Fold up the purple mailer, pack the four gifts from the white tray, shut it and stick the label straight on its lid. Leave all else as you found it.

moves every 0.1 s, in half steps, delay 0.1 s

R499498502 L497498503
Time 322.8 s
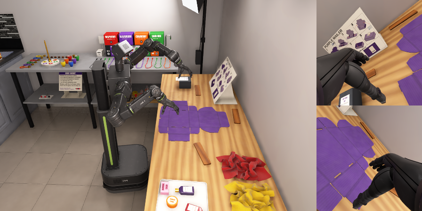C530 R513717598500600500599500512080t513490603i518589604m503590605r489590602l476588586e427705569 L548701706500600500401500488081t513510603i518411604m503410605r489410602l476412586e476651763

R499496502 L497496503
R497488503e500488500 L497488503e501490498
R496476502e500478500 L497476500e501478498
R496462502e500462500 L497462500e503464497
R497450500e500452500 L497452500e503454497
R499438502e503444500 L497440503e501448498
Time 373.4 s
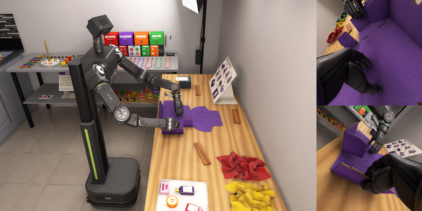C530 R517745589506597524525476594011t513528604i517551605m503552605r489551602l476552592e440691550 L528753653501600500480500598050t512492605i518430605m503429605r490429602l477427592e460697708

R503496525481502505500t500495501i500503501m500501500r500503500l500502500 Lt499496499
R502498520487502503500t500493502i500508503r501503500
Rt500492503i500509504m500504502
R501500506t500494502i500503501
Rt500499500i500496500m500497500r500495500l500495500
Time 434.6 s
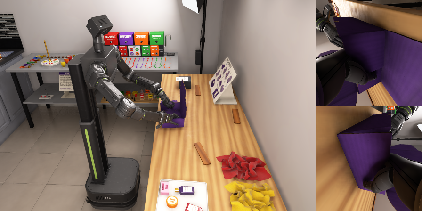C530 R525749611570571507498493600012t511531604i517559604m503553605r489554602l477554592e449677547 L520748670579561508501486599000t515466605i520456605m503457605r490458602l477460591e431707735

Rt501494500i500501500m500504500r500503500l501505500
Rt501494501i500499501l500503500
Rt502494501i500498501
R503520497i500497501
Ri500497500 Lt503476488i496515493m501506497
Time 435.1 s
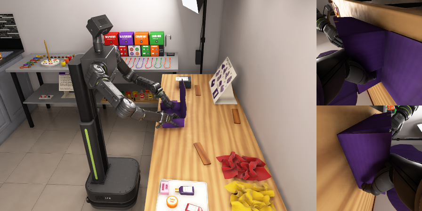C530 R526749611569572507498493600023t512523604i517561605m503557605r489558602l477560592e449677547 L520748670579561508501486599000t515466605i520456605m503457605r490459602l477460591e431707735

R503522497
R504528498
R504532498
R503532497
R504504495500500500500i500499500r501499500 L504502495500500500500
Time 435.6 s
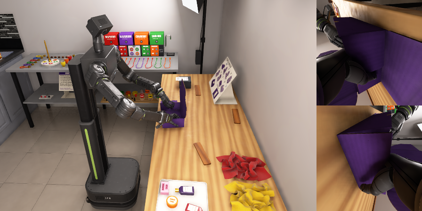C530 R525749611569572506498493600023t513522605i517558605m503557605r489558602l476560592e449677547 L520748670579561508501486599000t515467604i519456605m504457605r490459602l477460591e431707735

R505504497500500500500 L505502497
hold
hold
hold
hold
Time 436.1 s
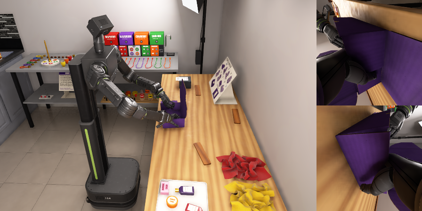C530 R526749610567574505499493600023t513522605i517557605m503558605r490557602l476560592e451675547 L520748669578562508501486599000t515466604i519456605m504457605r490459602l477460591e431707735

R496498499502496491500t500496500i500503500m500503500r500504500l500503500
R491490498502496488500
R487484497501494486500t500497500 Li497514493m500505498
R486480499501494486500
hold
